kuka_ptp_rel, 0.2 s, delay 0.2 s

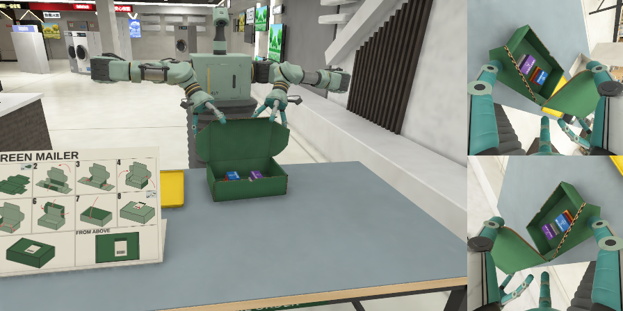R joints 102 50 -97 138 -139 72 64, 462 -106 224, 53 41 -75, -79 -10 -61, 142, tips 0 -79 147, 70 40 146, -70 40 147. L joints 85 48 -77 136 -140 83 49, 468 91 224, 49 -45 -75, 78 -16 61, 142, tips 0 79 147, 70 -40 146, -69 -40 147. Torso joints 326. Base. Camera 1471 -312 553, -89 24 -39, 25 97 2

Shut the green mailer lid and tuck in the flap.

R: PTP_REL {A1 -3.40, A2 2.99, A3 1.71, A4 -0.63, A5 0.67, A6 -6.80, A7 -0.78}
R: GRIP(127.0)
R: SET_thumb({thumb_x 0.0, thumb_y -1.9, thumb_z 0.0})
R: SET_index({index_x 2.9, index_y 3.9, index_z -1.0})
R: SET_middle({middle_x 3.0, middle_y -1.0, middle_z 0.0})
L: PTP_REL {A1 -3.94, A2 2.15, A3 2.68, A4 -0.76, A5 2.30, A6 -6.84, A7 -1.08}
L: GRIP(123.8)
L: SET_thumb({thumb_x 0.0, thumb_y -8.8, thumb_z 2.0})
L: SET_index({index_x -11.1, index_y 5.0, index_z 4.0})
L: SET_middle({middle_x 11.5, middle_y 7.3, middle_z 4.1})
